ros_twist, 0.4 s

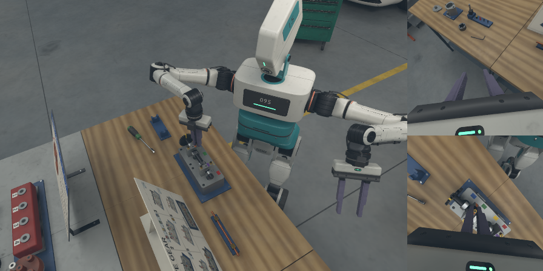R 376 -225 130, 0 0 -100, -3 100 0, 9. L 485 399 192, 54 19 -82, 21 -97 -9, 50. Base. Camera 1046 185 1025, -59 -33 -73, -44 90 -5

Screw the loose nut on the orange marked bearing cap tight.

right_twist: {linear: {x: 0.000, y: 0.000, z: 0.000}, angular: {x: 0.00, y: 0.00, z: -1.29}}
right_gripper: {position: 0.000}
left_twist: {linear: {x: 0.000, y: 0.000, z: 0.000}, angular: {x: 0.00, y: 0.00, z: 0.00}}
left_gripper: {position: 0.050}
cmd_vel: {linear: {x: 0.000, y: 0.000}, angular: {z: 0.000}}
